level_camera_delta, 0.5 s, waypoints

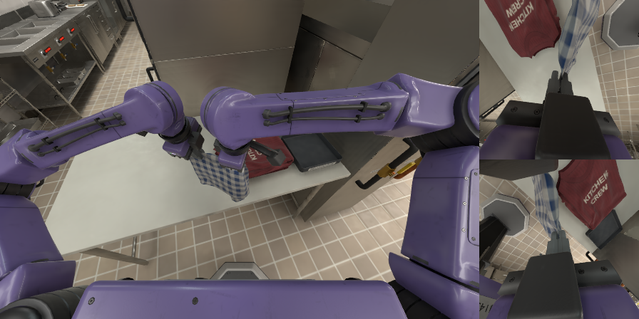R -1 349 265, 6 95 31, 28 -31 91, 3. L -125 367 311, 13 95 28, -29 31 -91, 6. Base. Head 0 52. Camera 688, 0 79 62, 100 0 0

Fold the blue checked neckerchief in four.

R499499499500500500501 L499500499500500500498 B500500659
